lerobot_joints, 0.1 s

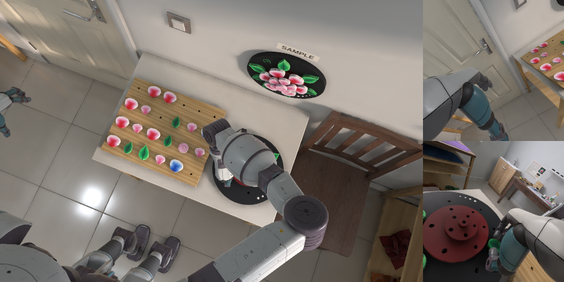R joints 85 42 -112 98 93 -91 -148, 495 -250 24, 4 0 -100, -90 -44 -3, 14, tips 24 33 134, 26 80 136, 9 55 79. L joints 49 114 -72 133 47 -26 53, 379 521 235, 1 0 -100, -100 0 -1, 119, tips 22 14 152, 30 -130 154, 6 -130 154. Torso joints 561. Base. Camera 288 -267 1412, 21 8 -97, 36 -93 0
{"right_j1.pos": 84.5, "right_j2.pos": 41.7, "right_j3.pos": -111.5, "right_j4.pos": 98.1, "right_j5.pos": 92.8, "right_j6.pos": -91.4, "right_j7.pos": -147.9, "right_grip.pos": 12, "right_thumb_x.pos": 24.0, "right_thumb_y.pos": 33.3, "right_thumb_z.pos": 133.5, "right_index_x.pos": 25.9, "right_index_y.pos": 80.0, "right_index_z.pos": 135.6, "right_middle_x.pos": 8.6, "right_middle_y.pos": 55.0, "right_middle_z.pos": 78.9, "left_j1.pos": 48.5, "left_j2.pos": 113.7, "left_j3.pos": -72.0, "left_j4.pos": 133.4, "left_j5.pos": 47.5, "left_j6.pos": -26.2, "left_j7.pos": 53.0, "left_grip.pos": 100, "left_thumb_x.pos": 21.5, "left_thumb_y.pos": 13.6, "left_thumb_z.pos": 151.9, "left_index_x.pos": 29.9, "left_index_y.pos": -129.6, "left_index_z.pos": 153.6, "left_middle_x.pos": 5.8, "left_middle_y.pos": -130.1, "left_middle_z.pos": 154.5, "t1.pos": 561.2, "forward.pos": 0.0, "left.pos": 0.0, "turn_left.pos": 0.0}

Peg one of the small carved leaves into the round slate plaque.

{"right_j1.pos": 84.5, "right_j2.pos": 41.7, "right_j3.pos": -111.5, "right_j4.pos": 98.1, "right_j5.pos": 92.8, "right_j6.pos": -91.4, "right_j7.pos": -147.9, "right_grip.pos": 15, "right_thumb_x.pos": 24.0, "right_thumb_y.pos": 30.2, "right_thumb_z.pos": 133.5, "right_index_x.pos": 24.9, "right_index_y.pos": 84.7, "right_index_z.pos": 135.6, "right_middle_x.pos": 8.6, "right_middle_y.pos": 54.0, "right_middle_z.pos": 84.9, "left_j1.pos": 48.5, "left_j2.pos": 113.7, "left_j3.pos": -72.0, "left_j4.pos": 133.4, "left_j5.pos": 47.5, "left_j6.pos": -26.2, "left_j7.pos": 53.0, "left_grip.pos": 100, "left_thumb_x.pos": 21.5, "left_thumb_y.pos": 13.6, "left_thumb_z.pos": 151.9, "left_index_x.pos": 29.9, "left_index_y.pos": -129.6, "left_index_z.pos": 153.6, "left_middle_x.pos": 5.8, "left_middle_y.pos": -130.1, "left_middle_z.pos": 154.5, "t1.pos": 561.2, "forward.pos": 0.0, "left.pos": 0.0, "turn_left.pos": 0.0}
